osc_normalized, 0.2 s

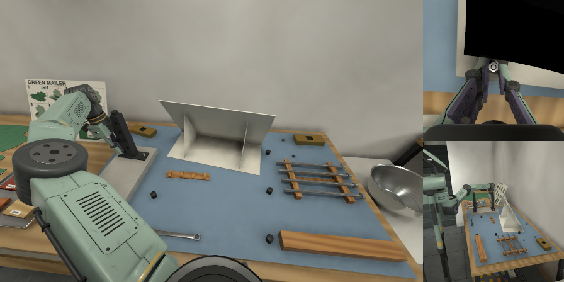R 731 419 71, -3 -18 -98, -100 0 3, 13. Base. Camera 240 3 557, 75 3 -66, 3 -100 0

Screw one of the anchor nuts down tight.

[0.012, -0.004, 0.001, -0.014, -0.100, -0.605, 0.80, 0.000, 0.000, 0.000]
